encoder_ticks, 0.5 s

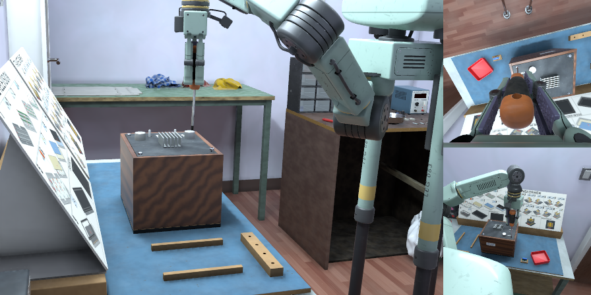R joints -46 120 63 101 54 107 123, 611 -107 307, 0 1 -100, 19 98 1, 29. Torso joints 611. Base. Camera 868 1120 441, -25 -94 -24, -97 25 4
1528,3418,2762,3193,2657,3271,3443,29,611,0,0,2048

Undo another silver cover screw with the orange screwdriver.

1528,3417,2765,3192,2659,3268,2728,0,611,0,0,2048
